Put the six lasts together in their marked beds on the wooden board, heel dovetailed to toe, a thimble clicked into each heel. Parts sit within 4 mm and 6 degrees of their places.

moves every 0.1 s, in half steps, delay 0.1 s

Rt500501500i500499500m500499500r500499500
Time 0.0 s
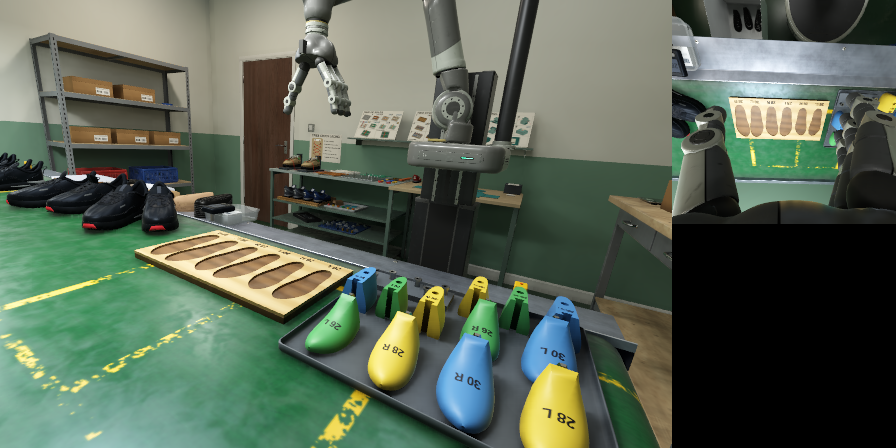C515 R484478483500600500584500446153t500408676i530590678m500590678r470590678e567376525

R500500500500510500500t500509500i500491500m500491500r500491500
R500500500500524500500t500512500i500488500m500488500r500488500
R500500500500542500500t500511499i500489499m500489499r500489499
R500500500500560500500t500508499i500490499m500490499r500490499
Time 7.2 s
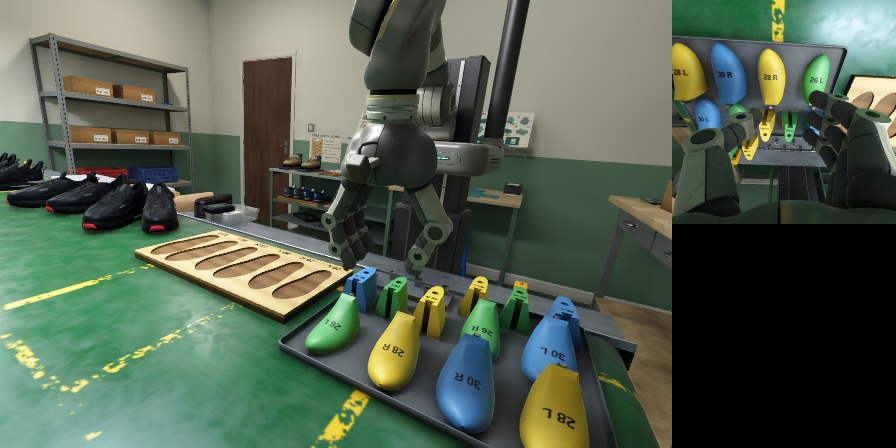C515 R517541355509598515415500553059t500458676i530540678m500540678r470540678e524411421

R435558517506500496500i500501500m500501500r500501500
R433540519506500498500
R445524517504500498500
R460514510
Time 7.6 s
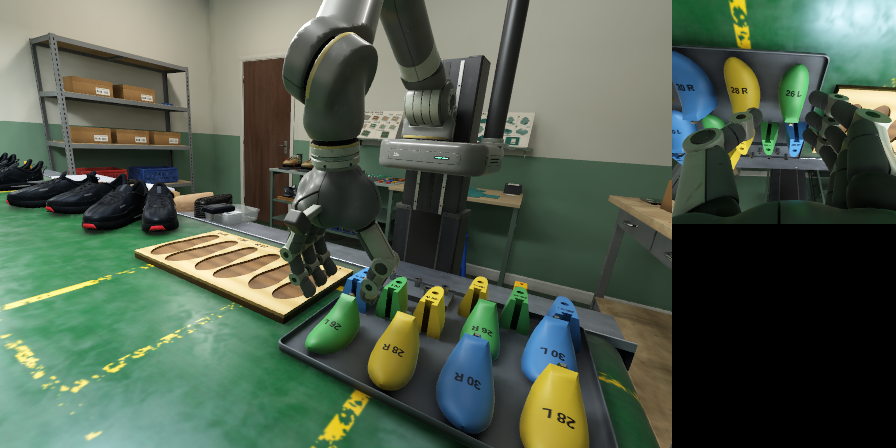C515 R504551359513597520415500553060t500458676i530541678m500541678r470541678e516421419

R480504505500500500500
hold
hold
hold
hold
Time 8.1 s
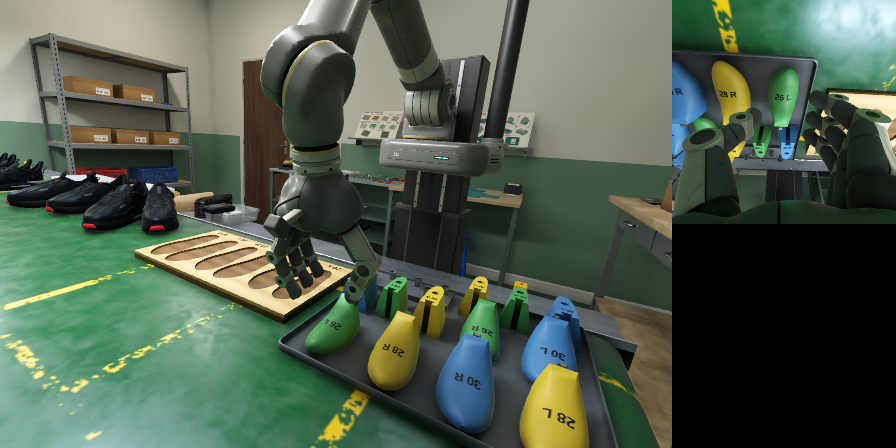C515 R501551360513597520415500553060t500458676i530541678m500541678r470541678e515421419

R506510508
R513520515
R519534525502502500500
R522544531e492508500
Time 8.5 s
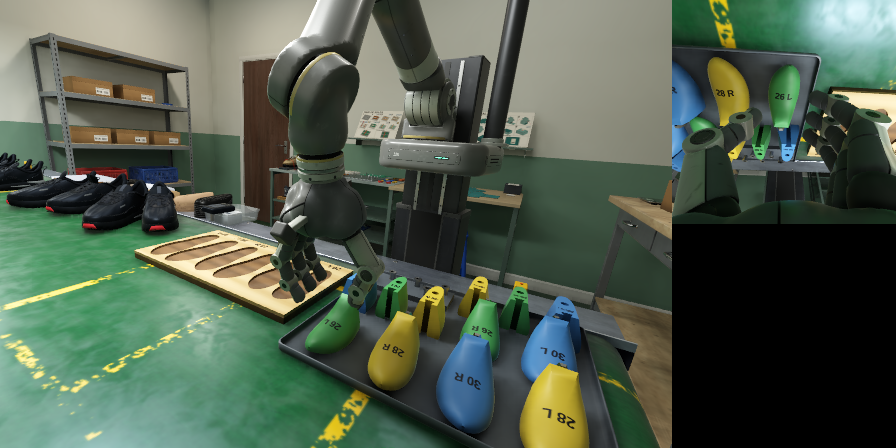C515 R504556363513597521415500553060t500458676i530541678m500541678r470541678e515422419

R517554525500502500500
R511554517
R508544510
R504532504
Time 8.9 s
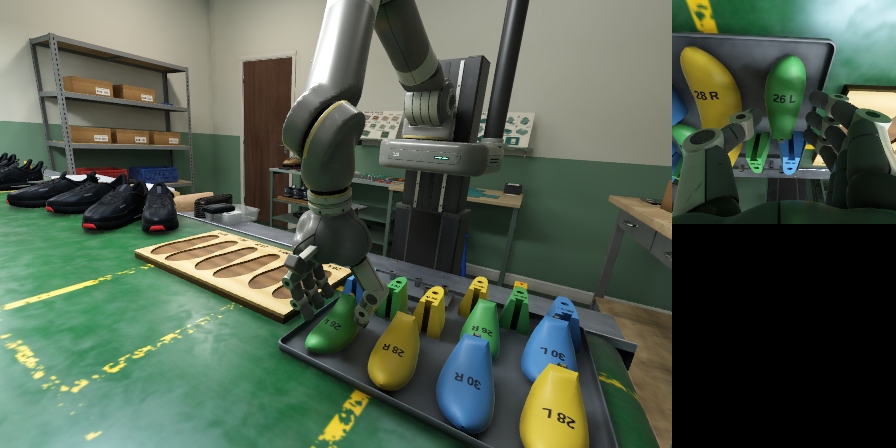C515 R507567367513597521416500554060t500458676i530541678m500541678r470541678e513426417

R500516502
hold
hold
hold
Rt500505500i500495500m500495500r500495500
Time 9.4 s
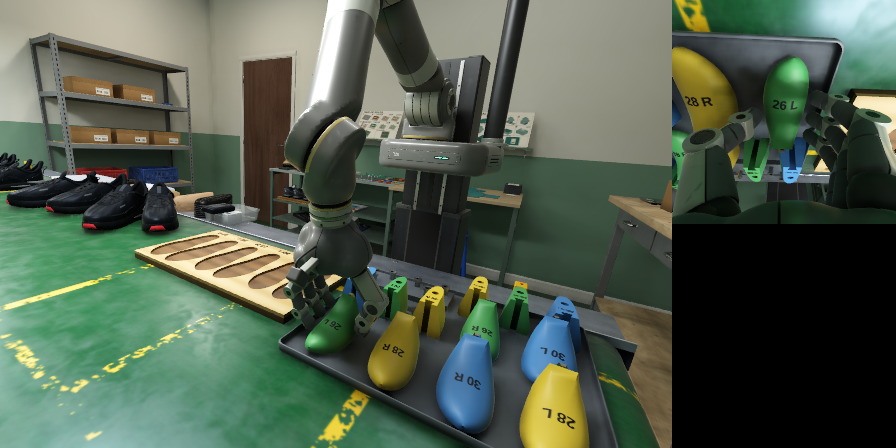C515 R507569367513597520416500554060t500458676i530541678m500541678r470541678e513427416

hold
Ri500495500m500495500r500495500
Rt500505500i500495500m500495500r500495500
Rt500505500i500499500m500495500r500495500
Rt500501500m500495500r500495500
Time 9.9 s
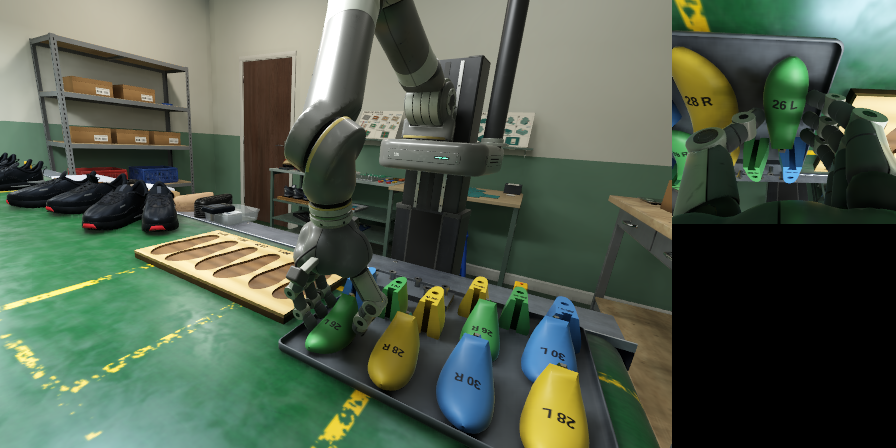C515 R507569367513597520416500554049t500462676i530536678m500535678r470535678e513427416

Rt500499500m500499500r500495500
Rr500495500
Rr500495500
Rr500495500
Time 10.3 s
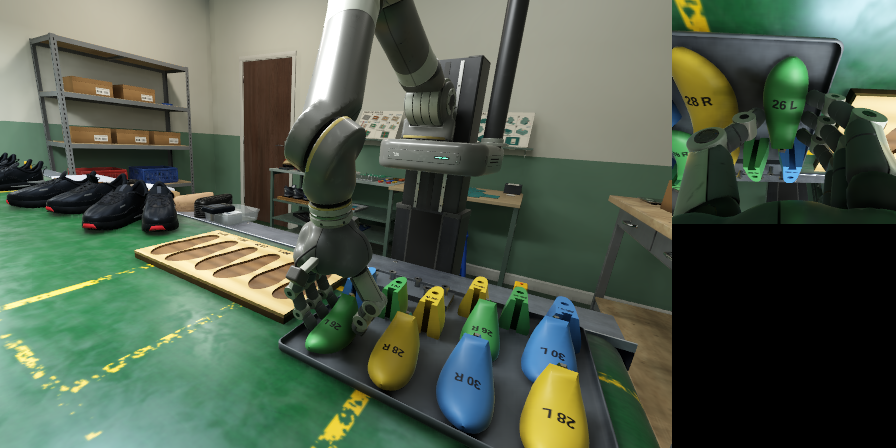C515 R507569367513597520416500554049t500462676i530537678m500534678r470529678e513427416

Rt500501500r500499500
Rt500512497i500494498m500493498r500495498
Rt500523493i500488497m500488497r500490496
Rt500530490i500484496m500484496r500485495
R500498500
R500494500i500484497m500484496r500485496
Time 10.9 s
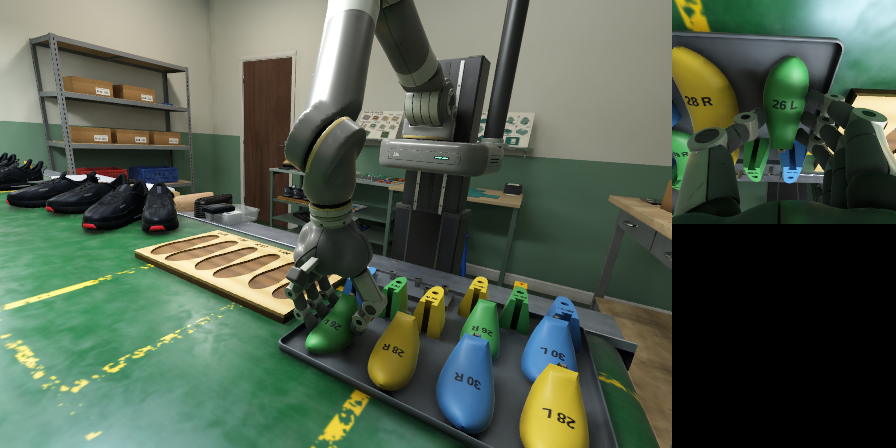C515 R507569367513597520416500554044t500465675i530535677m500532678r470527678e513427416

R500486500
R500478500i500485497
R500460500i500488497m500484496
R498436500t500526491i500489497m500480495r500487496
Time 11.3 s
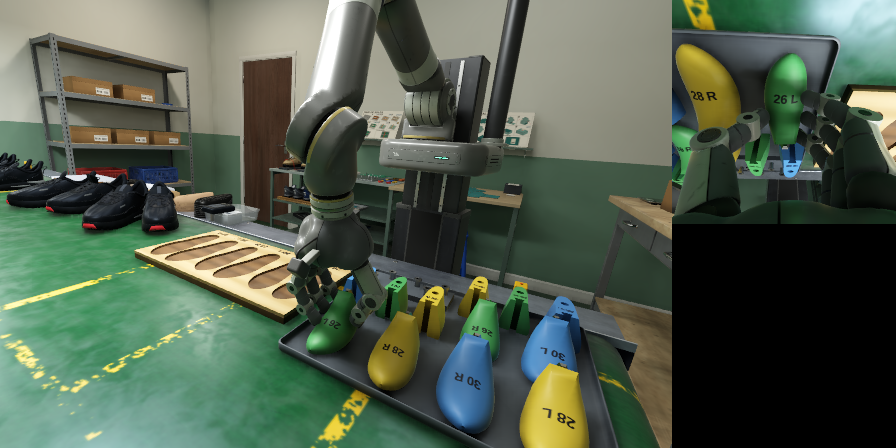C515 R507564367513597520416500554035t500473673i530526676m500532678r470520676e514423418

R491424514t500519494i500492499m500478494
R476432541500502500500t500508498i500495500m500490498r500493499e494446548
R459456566t500506500i500493500m500495500r500493500
R450482581502504498500t500488508i500504503m500507505r500506504
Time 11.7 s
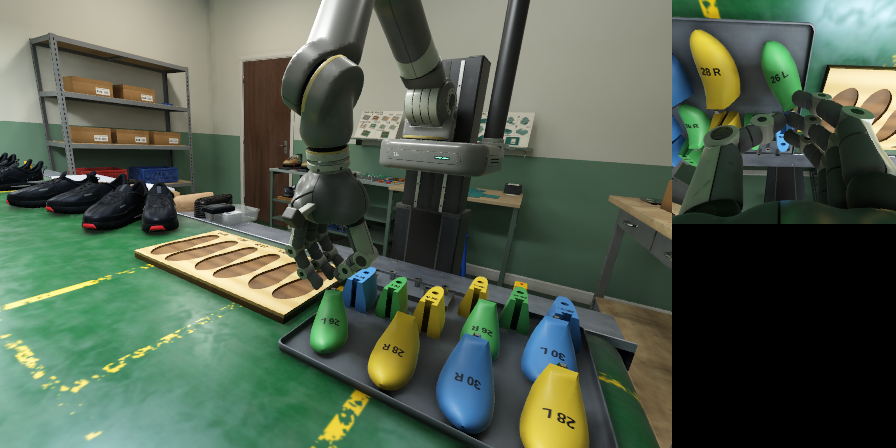C515 R502550375512597519416500555000t500491668i530517675m500513674r470510674e514412428

R467498554t500490508i500502503m500504504r500503504
Rt500492507i500501503m500502504r500502504
R502500498t500498503m500498501
Rt500502501i500496500m500496500r500495500
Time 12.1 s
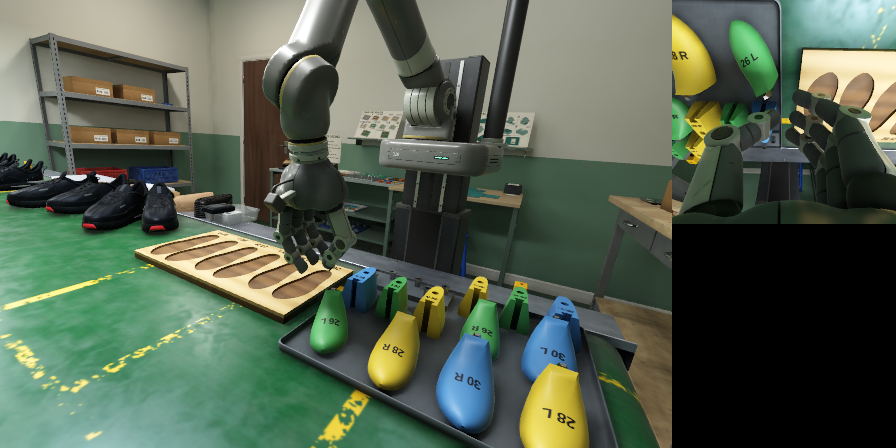C515 R498550382514597520417500556011t500483676i530518678m500517678r470512679e512410431

Rt500504501i500495500m500494500r500494500
Rt500505500i500495500
Rt500505500i500495500m500495500r500497500
R502500496500498500500t500491500i500507500m500509500r500514500
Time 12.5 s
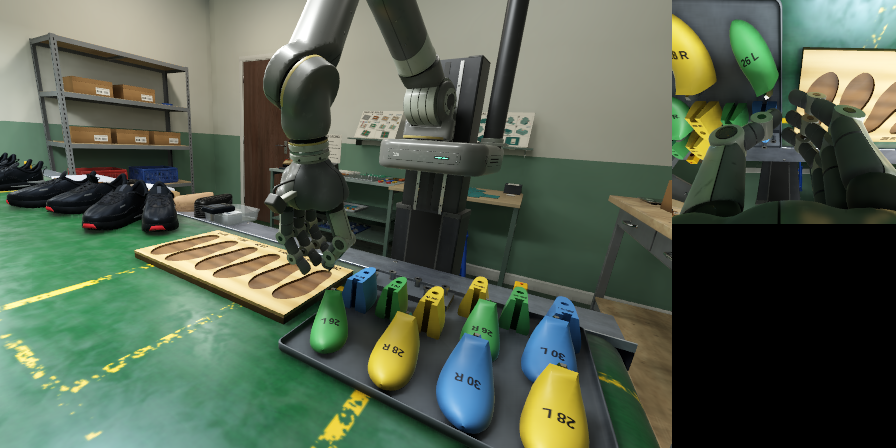C515 R498549382514597520417500556001t500487676i530513678m500511678r470507679e512410431

R504500492500492500500t500481500i500517500m500518500r500516499
R505502484500484500500t500473500i500523500m500525500r500523500
R509504474500478500500t500476500i500521500m500520500r500524500
R510506465500472500500i500514500m500515500r500519500
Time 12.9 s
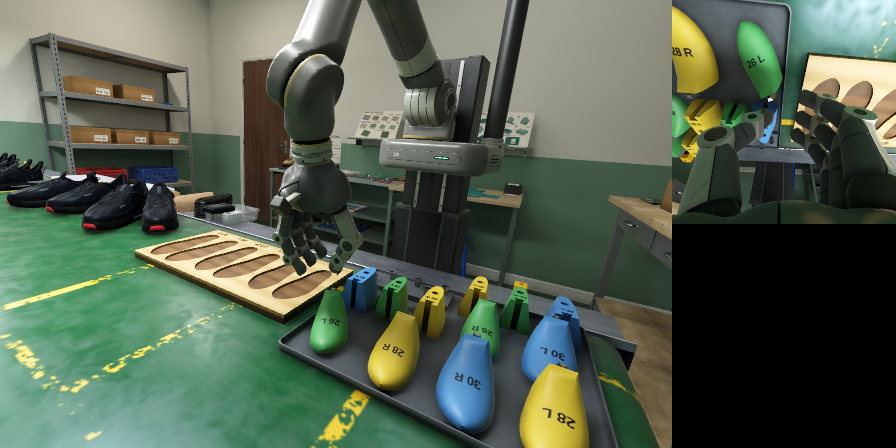C515 R499550379512597522412500547044t500465676i530533678m500532678r470528678e513412429

R512508463500468500500i500508500
R512506463500468500500
R512506461500468500500
R510506463498468500500
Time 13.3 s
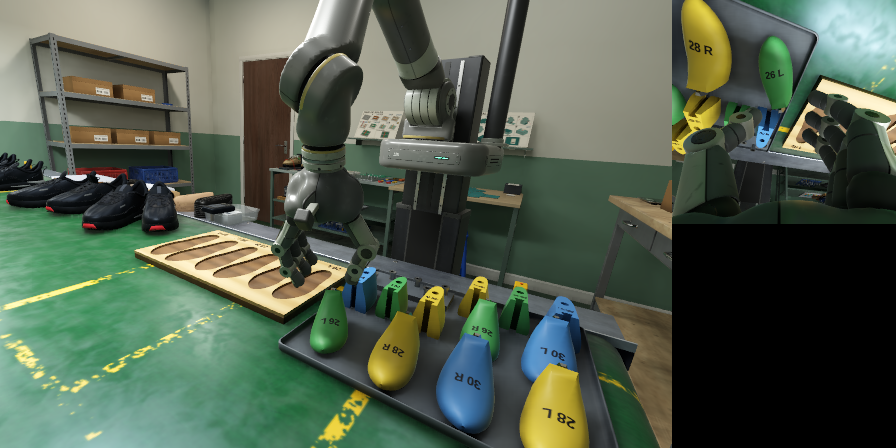C515 R501551370506597524403500523060t500457676i530540678m500540678r470540678e515416423

R512506465498470500500
R509504472500476502500
R507502478500482502500
R503502488500490500500
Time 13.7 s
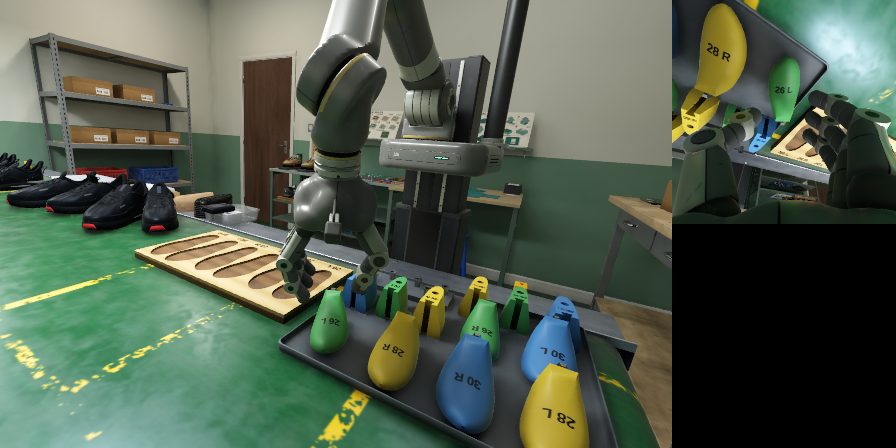C515 R503552364501597524400500505060t500457676i530540678m500540678r470540678e518419419

hold
R500500500
hold
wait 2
R501516510
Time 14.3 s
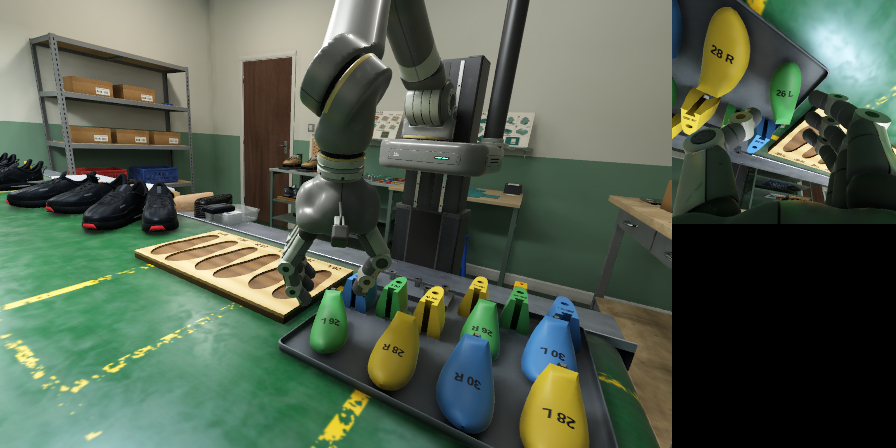C515 R503553363501597524400500503060t500457676i530540678m500540678r470540678e518419418

R501534520
R499554526e484520497
R499564524498498500500e482528493
R501560516e488530491
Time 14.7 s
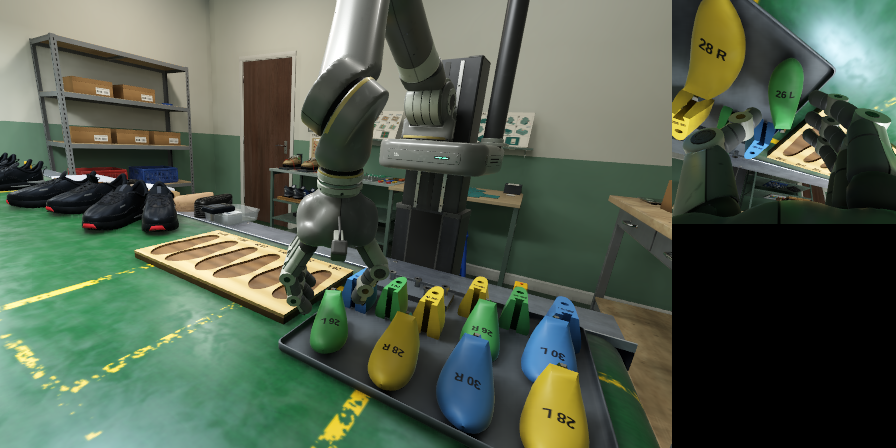C515 R503561368501597525400500503060t500457676i530540678m500540678r470540678e515424417

R502546508e492526490
R500524504
hold
hold
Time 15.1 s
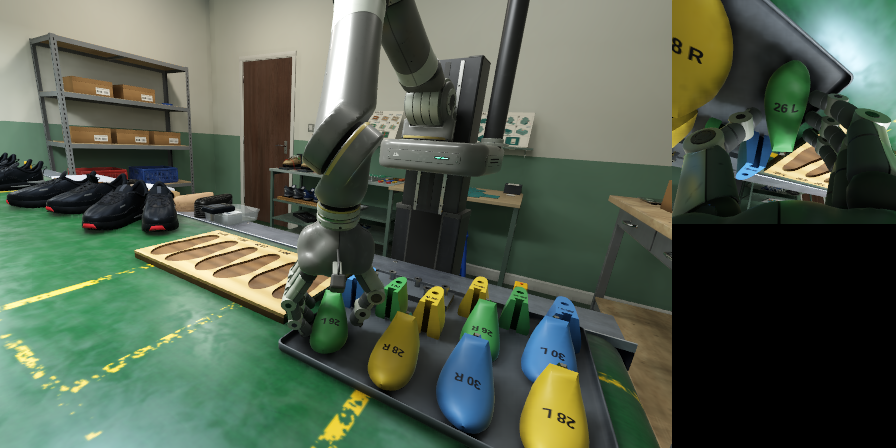C515 R503570369501597524400500502060t500457676i530540678m500540678r470540678e514427416

hold
Rt500505500i500496500m500495500r500496500
Rt500506500i500495500r500495500
Ri500495500m500495500
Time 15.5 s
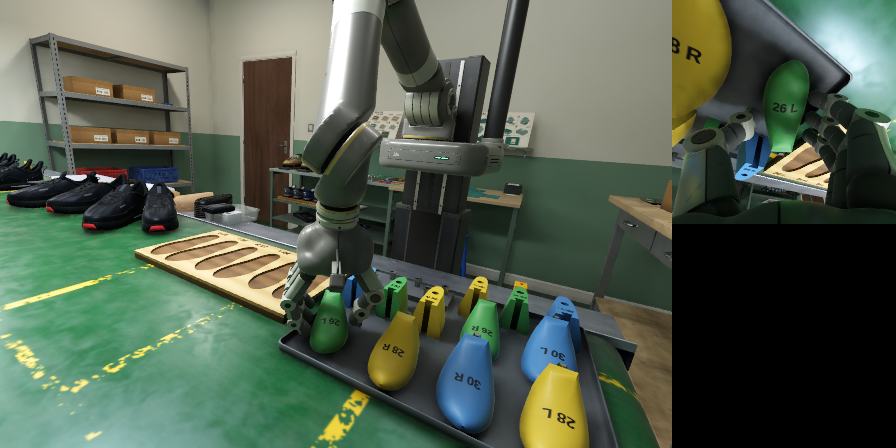C515 R503570369501597524400500502055t500459676i530538678m500537678r470538678e514427416

Rt500506500i500499500m500494500r500495500
Rt500501500m500494500r500495500
Rm500499500r500495500
Rr500495500
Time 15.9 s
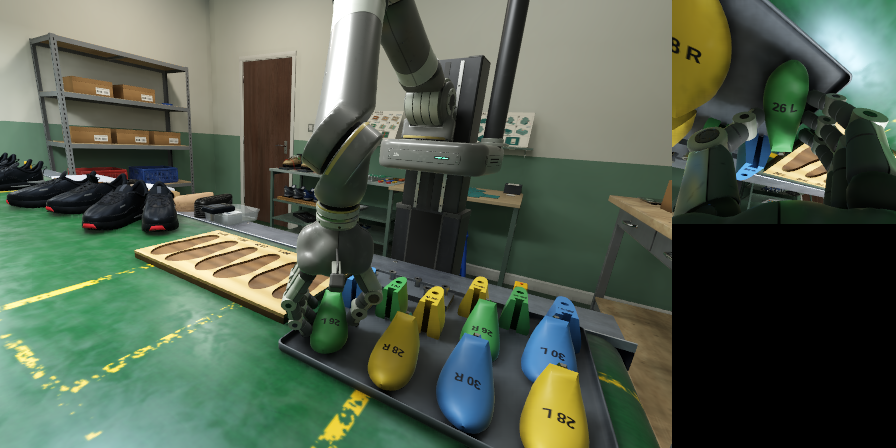C515 R503569369501597524400500502050t500461677i530538678m500534679r470532678e514427416

Rr500495500
Rr500495500
Rr500495500
Rt500512497i500494499m500493498r500496499
Rt500523493i500488497m500488497r500491497
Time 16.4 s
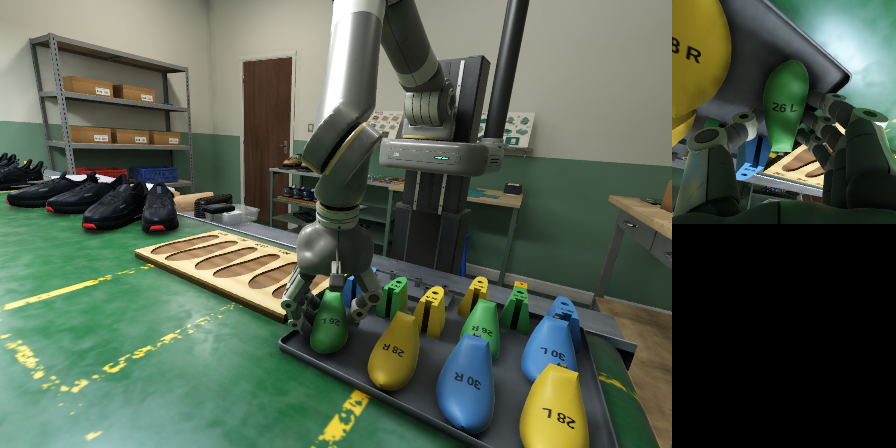C515 R503569369501597524400500502051t500461677i530538678m500535679r470528678e514427416

Rt500531489i500484496m500483495r500486495
R500496500m500484496
R500492500t500529490i500484496m500483496r500485495
R500482500
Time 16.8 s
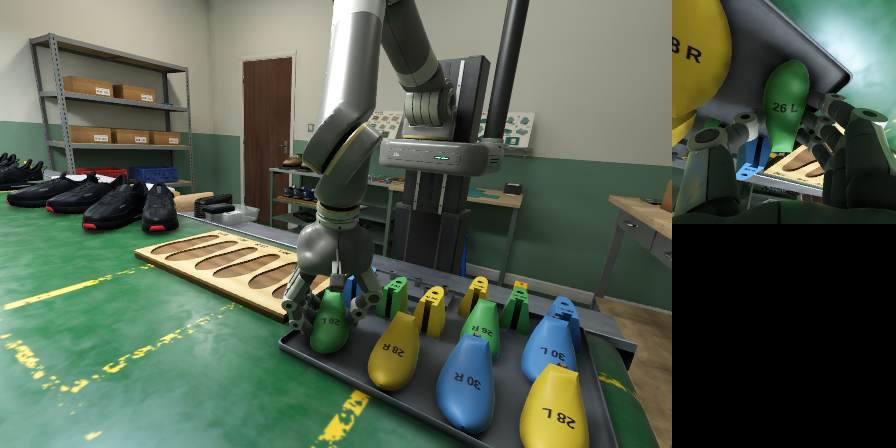C515 R503569369501597524400500502046t500464675i530536678m500534678r470528678e514427416

R500470500
R500446500
R498424502500502500500
R491424518502508500500
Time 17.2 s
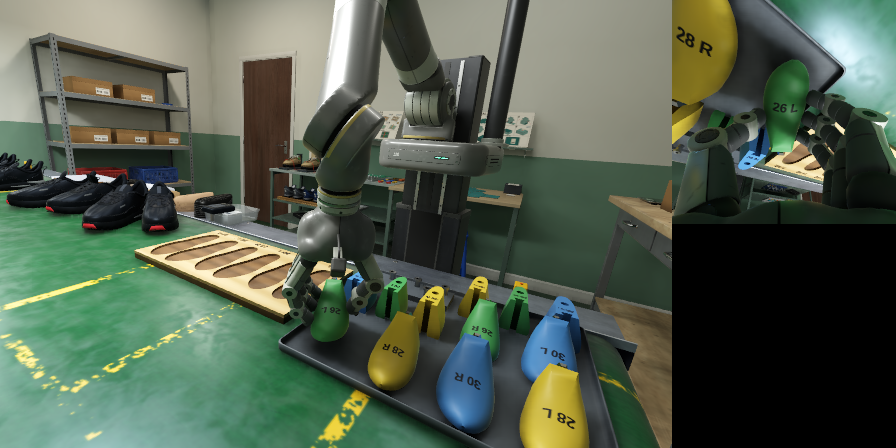C515 R503560369501597523400500502046t500464675i530536678m500533678r470528678e516419420

R482444537502516500500
R471470556500526500500
R463490570500534500500
R462498576500536498500e470480546
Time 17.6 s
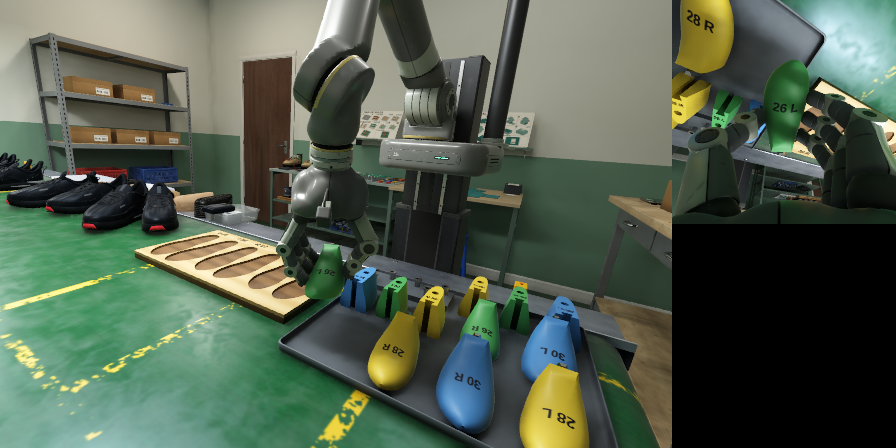C515 R499550379504597523402499518046t500464675i530536678m500533678r470528678e514410429

R462500574500536498500e470484548
R462500572502536500500e476484543
R465504570502534500500e480488537
R473524553500524500500
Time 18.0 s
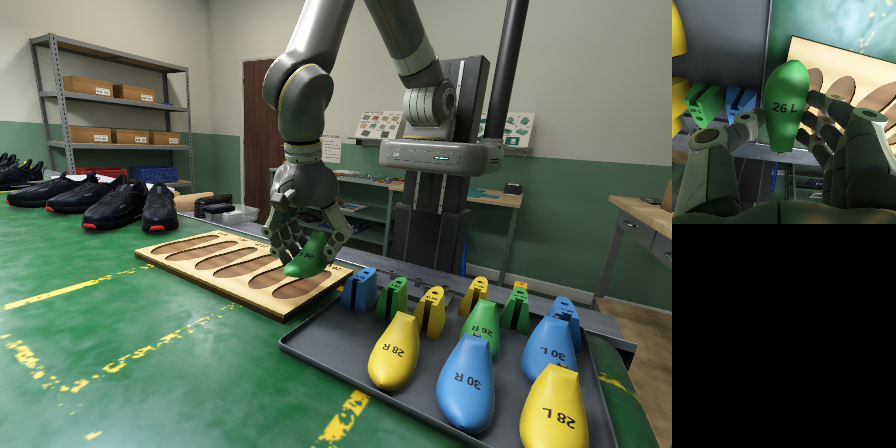C515 R490550395510597522410500544046t500464675i530536678m500533678r470528678e509407438

R482546537500514498500
R491550516502506500500
R498542504
R502522500
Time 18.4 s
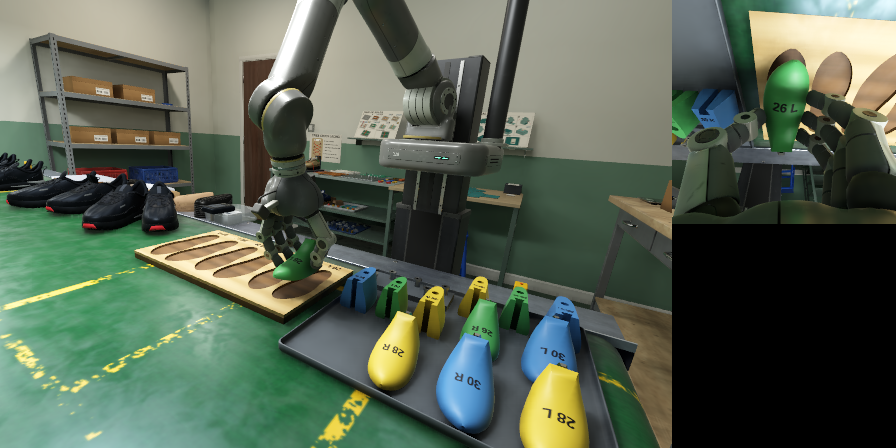C515 R487560402513597521415500553046t500464675i530536678m500533678r470528678e504412437

R500506500
hold
hold
hold
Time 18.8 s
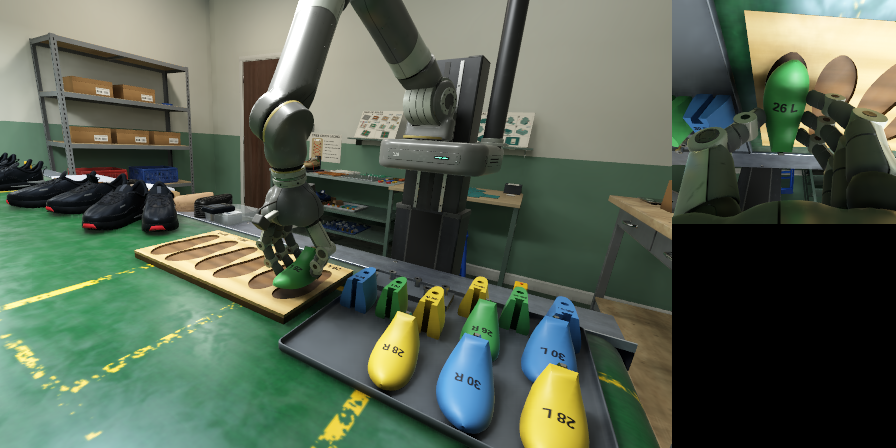C515 R487561402513597521415500552046t500464675i530536678m500533678r470528678e504413437

R498510500
R496522498500502498500
R496524498
R498520500
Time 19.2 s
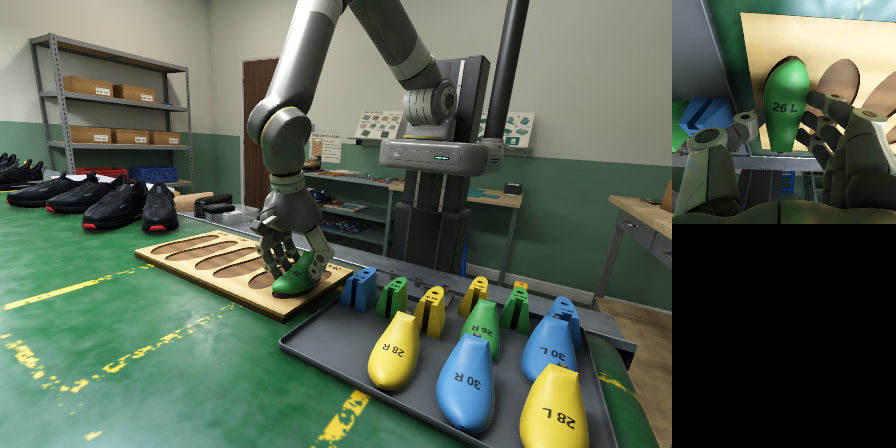C515 R486565401514597521415501553046t500464675i530536678m500533678r470528678e502416435

R500510500
hold
hold
hold
R500502500t500515497i500492499m500492499r500492498
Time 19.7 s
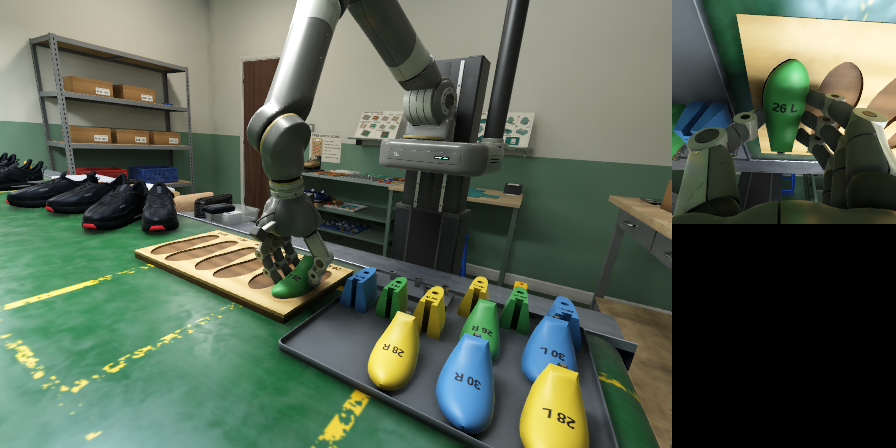C515 R486566401513597521415500553046t500464675i530536678m500533678r470528678e502417435

Rt500499500i500499500m500499500r500499500
Rt500498500i500502500m500501500r500502500
Rt500498500i500503500m500503500r500503500
hold
R500502500
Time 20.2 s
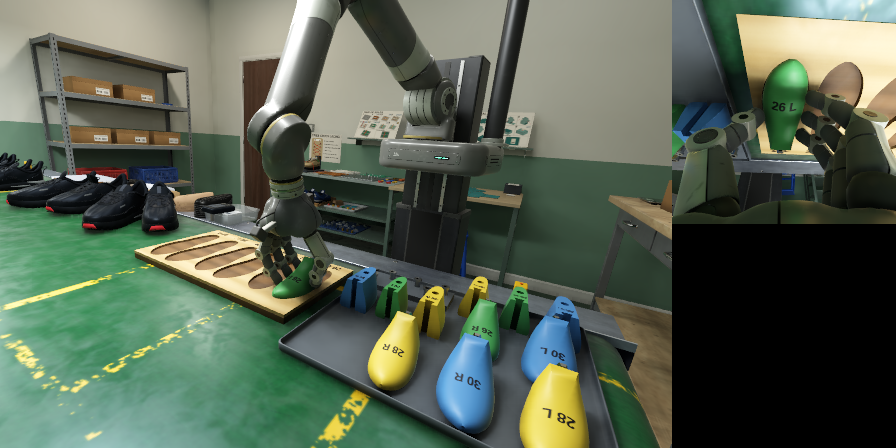C515 R486566401513597521415500553051t500461676i530537677m500536678r470530678e502417435

Ri500503501
Ri500504501
R500492500
R500474500i500505501
R500446500i500501500m500501500r500503500
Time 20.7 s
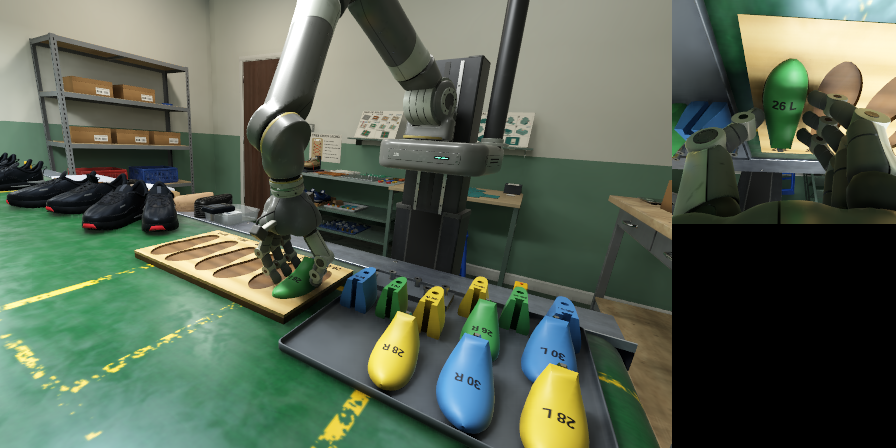C515 R486564401513597521415500553052t500461676i530540678m500536678r470531678e503415436

R504418500i500497500r500506500
R524418491e531448524
R557442473r500504500e536462506
R582472460e539478486
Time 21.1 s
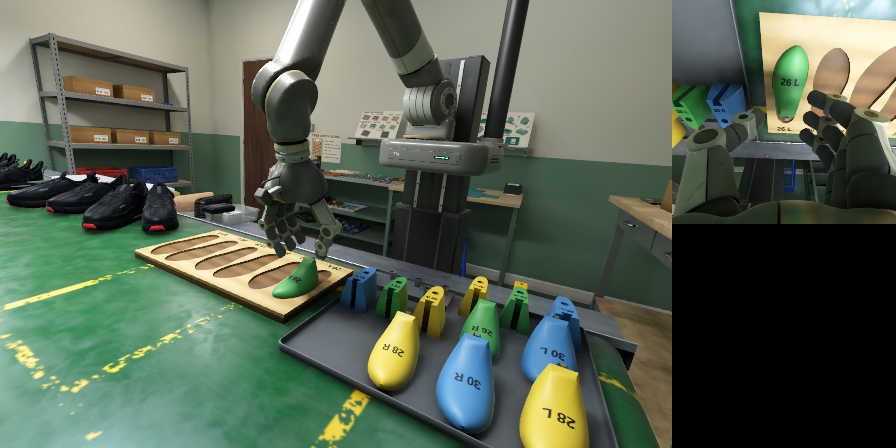C515 R492548399513597520415501553053t500461676i530538678m500537678r470536678e510404440

R596490453e539490472
R600498451e536496468
R598502453e536500466
R596502453e536502466
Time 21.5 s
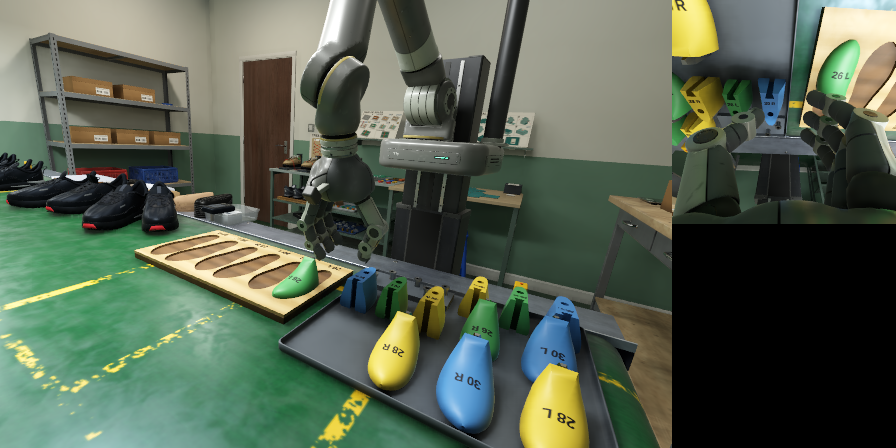C515 R514547388513597521415500553053t500461676i530537678m500537678r470537678e519403433

R598502453e538502468
R598502453e538504468
R598502453498502500500e540506468
R596502453e540508466
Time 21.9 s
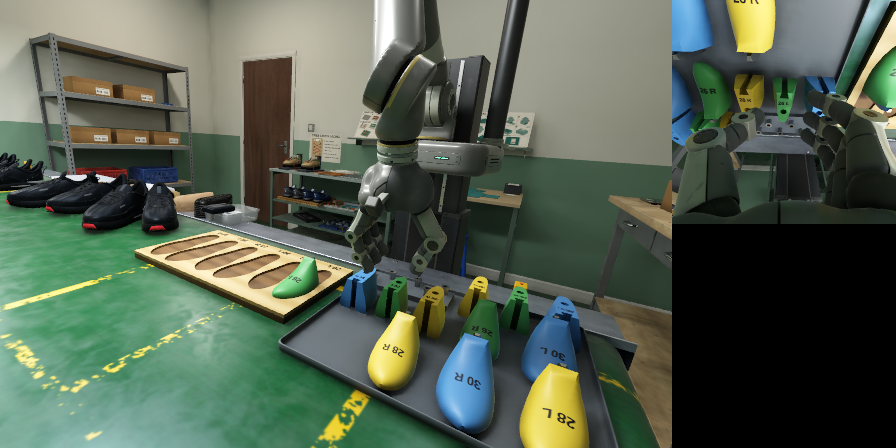C515 R535548378513597521416500554053t500461676i530537678m500537678r470537678e528404426

R596506453e540514464
R596512453e540520460
R594516455e540524460
R578518462e534522466
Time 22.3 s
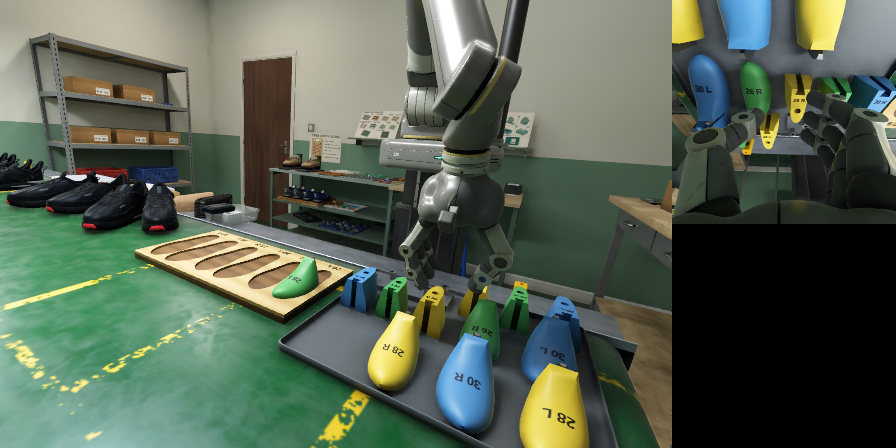C515 R556550368513597521416500554053t500461676i530537678m500537678r470537678e537408417

R555514473498500500500e525518475
R531508484e513510487
hold
R502500500
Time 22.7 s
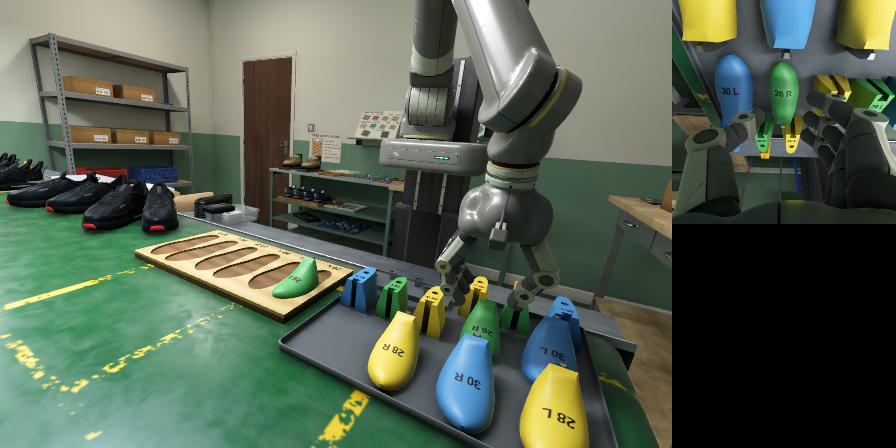C515 R565552364513597520416500554053t500461676i530537678m500537678r470537678e541411413

hold
hold
hold
R506510506t500496500i500503500m500503500r500504500
R515522513500498500500
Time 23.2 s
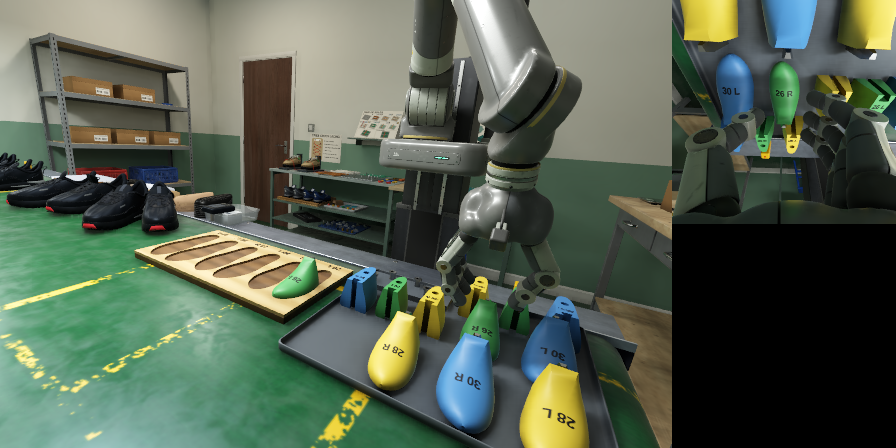C515 R565552364513597520416500554053t500461676i530537678m500537678r470537678e541411413

R519536517m500503500
R519546519
R513546513
R506540506
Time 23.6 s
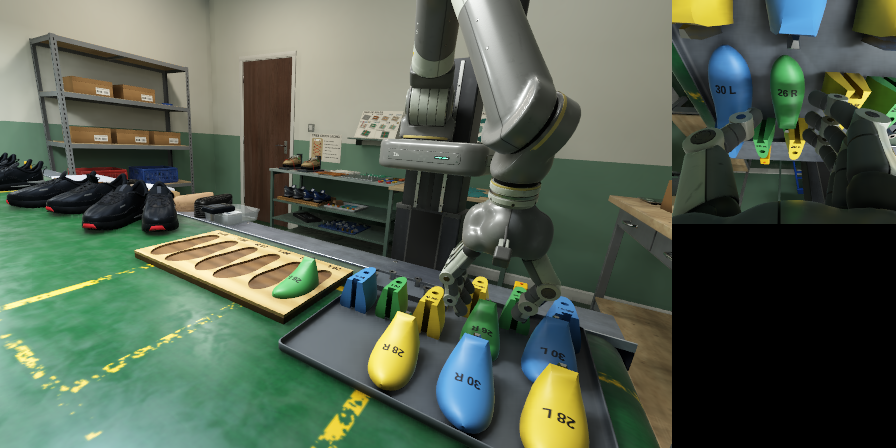C515 R569561367513597520415500553059t500458676i530540678m500540678r470540678e543415409

R508526498500498500500
R514514495
R516504491
R516502491
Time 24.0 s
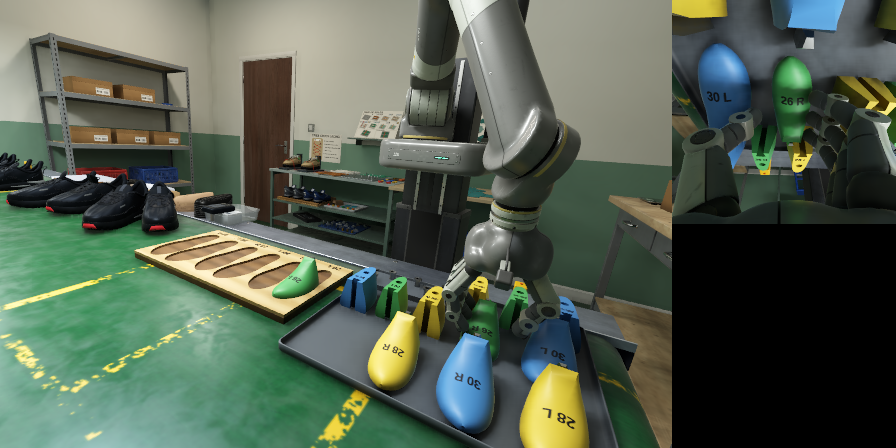C515 R571566367513597521415500552061t500458676i530540678m500542678r470541678e544418407

R506508498
R492514504
R486518509m500497500
R486518509
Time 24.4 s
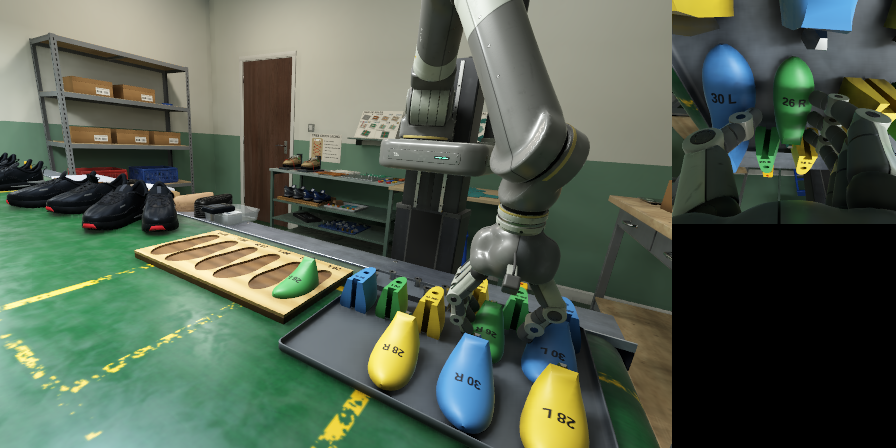C515 R571568367512597521415500552061t500457676i530541678m500542678r470541678e544420406

hold
hold
Rm500500499
Rm500501500
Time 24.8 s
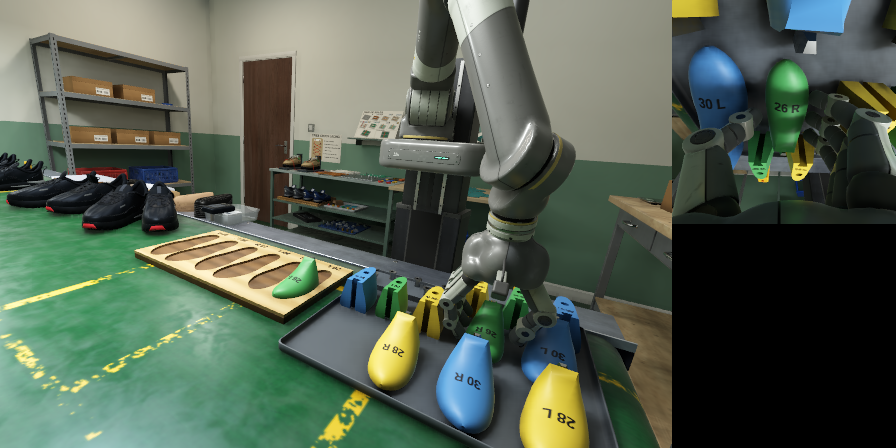C515 R570570368513597521415500552060t500457676i530541678m500540678r470541678e543420406

Rt500504500i500496500m500496500r500496500
Rt500505500i500495500r500495500
Ri500495500m500495500r500495500
Rt500505500i500495500m500501500r500495500
Rt500505500i500495500r500495500
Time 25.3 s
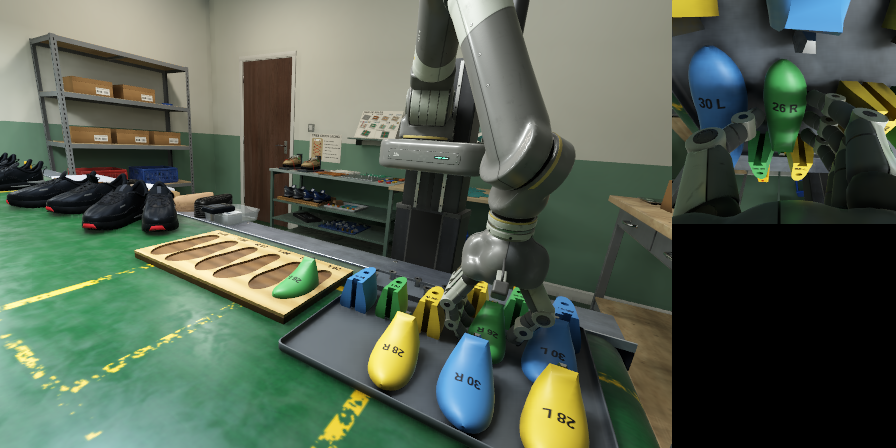C515 R570570368513597521415500552052t500462676i530536678m500537678r470536678e543420406

Rt500505500i500499500r500495500
Rt500499500r500495500
Rt500499500r500495500
Rt500501500r500499500
Rt500513497i500494499m500494499r500496499
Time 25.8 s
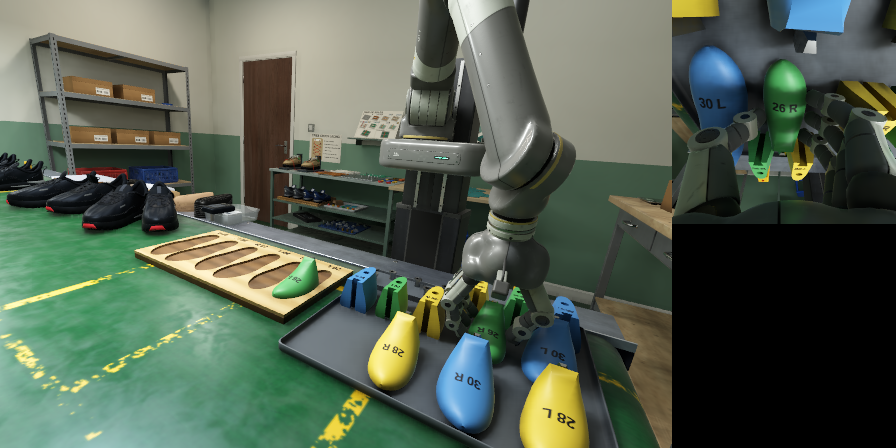C515 R570569368513597521415500552054t500463676i530536678m500539678r470531678e544420406

Rt500524493i500488497m500488498r500491497
Rt500531489i500484496m500484497r500485496
Rt500528490i500483496
R498496502t500528490i500482496m500486497r500484496
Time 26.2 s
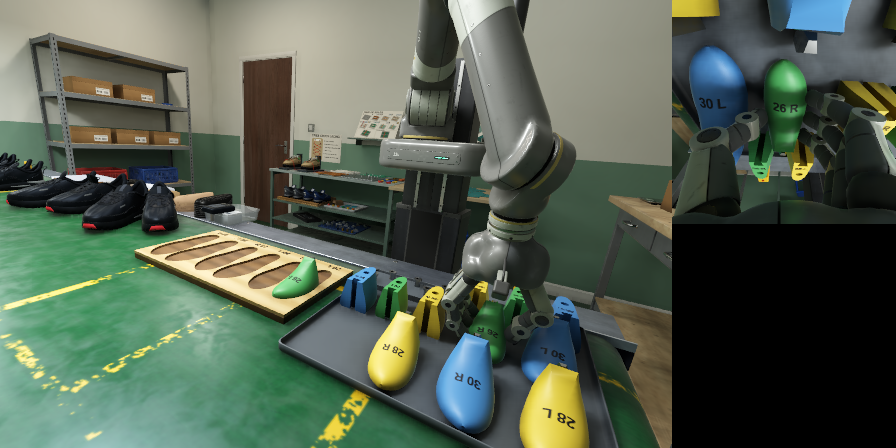C515 R570569367513597521415500552046t500467675i530535678m500536678r470531678e544420406

R498492502
R500482500
R500468500e495480514
R500440500e495462526
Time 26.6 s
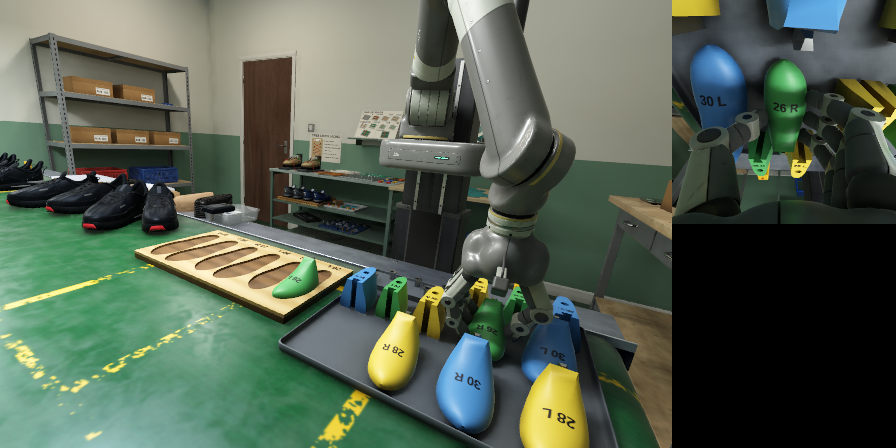C515 R570567368513597520415500552046t500467675i530535678m500536678r470530678e543418408

R496418502e498446540
R475416511e490444549
R447432525e479450551
R422460534e464464544
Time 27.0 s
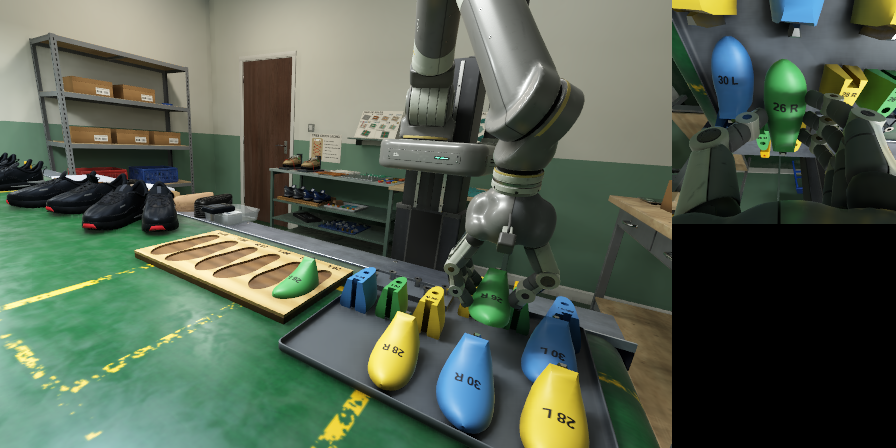C515 R566551369512597520415500552046t500467675i530535678m500536678r470530678e541406418

R406488541e456480536
R400500545e454488532
R400500545e456490534
R400498545e458492534
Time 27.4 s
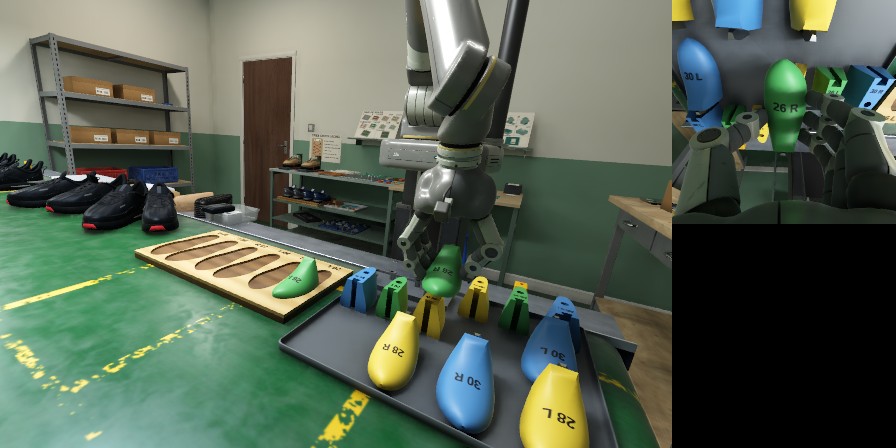C515 R546547378513597520415500552046t500467675i530535678m500536678r470530678e531402426

R400500545e460494532
R398500543e460496532
R398500543e460498532
R400498545e462500532
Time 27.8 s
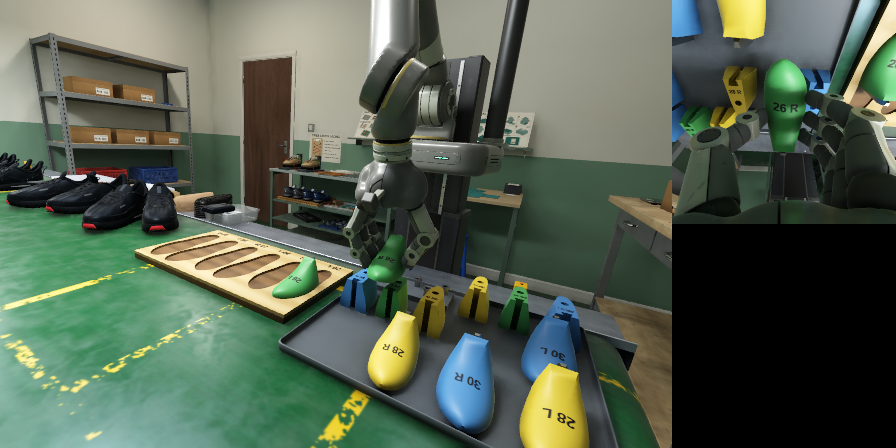C515 R523548388513597520415501552046t500467675i530535678m500536678r470530678e521401433

R400498545e464500532
R400498545e463504530
R400500545e463506530
R400500545e463508530
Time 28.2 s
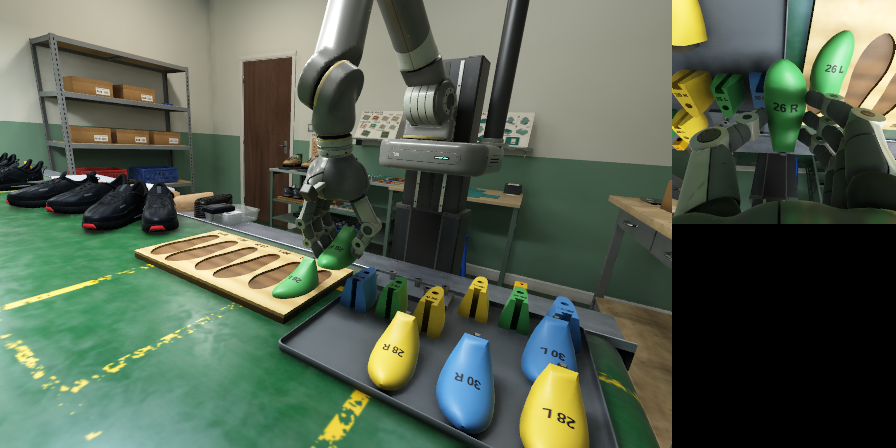C515 R501547398513597520415501552046t500467675i530535678m500536678r470530678e513402441

R402500543e463510528
R402500545e463514528
R404506543
R429534532
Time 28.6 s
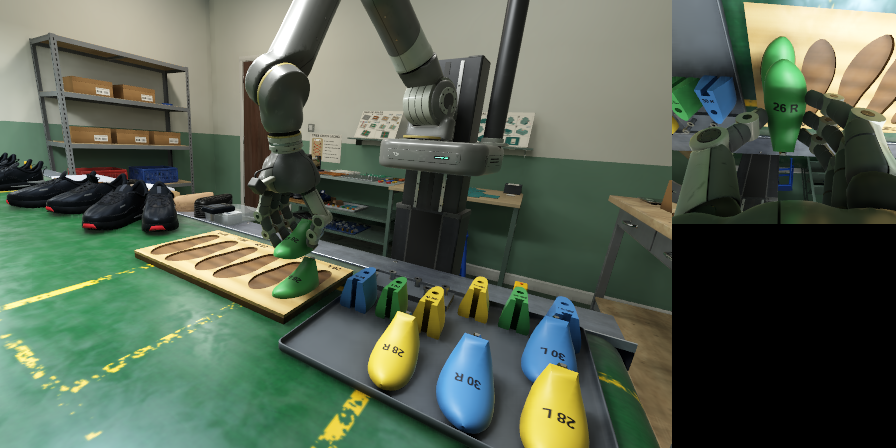C515 R479548408513597520415500552046t500467675i530535678m500536678r470530678e504405447

R459562518
R482562507
R496546502
R502524500
